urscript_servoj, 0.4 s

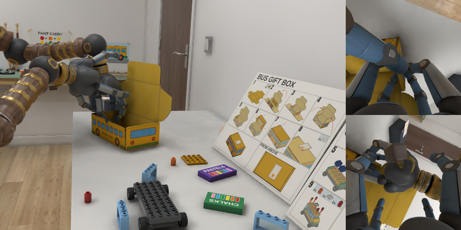R joints 82 31 -122 131 -9 -39 56, 630 13 195, 83 51 -21, 35 -19 92, 186, tips 0 -103 179, 103 0 179, 0 102 179, -103 0 179. L joints 34 53 -87 103 44 -94 19, 667 39 45, 21 -3 -98, -69 70 -17, 12, tips 0 10 174, 27 -1 173, -1 -22 173, -10 1 174. Torso joints 322. Base. Camera 191 -1131 371, 53 82 -23, 84 -53 6
servoj([1.4256, 0.5463, -2.1264, 2.2793, -0.1619, -0.6887, 0.9724]) # right
rq_move(12) # right
set_thumb([0.000, -0.103, 0.179]) # right
set_index([0.103, 0.000, 0.179]) # right
set_middle([0.000, 0.102, 0.179]) # right
set_ring([-0.103, 0.000, 0.179]) # right
servoj([0.5906, 0.9217, -1.5138, 1.8036, 0.7628, -1.6327, 0.3267]) # left
rq_move(239) # left
set_thumb([0.000, 0.010, 0.174]) # left
set_index([0.027, -0.001, 0.173]) # left
set_middle([-0.001, -0.022, 0.173]) # left
set_ring([-0.010, 0.001, 0.174]) # left
set_torso([0.322])
set_base([0.000, 0.000, 0.0000])

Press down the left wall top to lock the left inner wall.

servoj([1.4176, 0.5427, -2.1171, 2.2735, -0.1589, -0.6919, 0.9684]) # right
set_thumb([0.000, -0.104, 0.179]) # right
set_middle([0.000, 0.103, 0.179]) # right
servoj([0.5925, 0.9202, -1.5141, 1.8030, 0.7629, -1.6297, 0.3252]) # left
rq_move(255) # left
set_thumb([0.000, 0.000, 0.166]) # left
set_index([0.023, 0.003, 0.172]) # left
set_middle([-0.012, -0.008, 0.164]) # left
set_ring([0.012, -0.002, 0.157]) # left
set_base([0.000, 0.000, 0.0001])
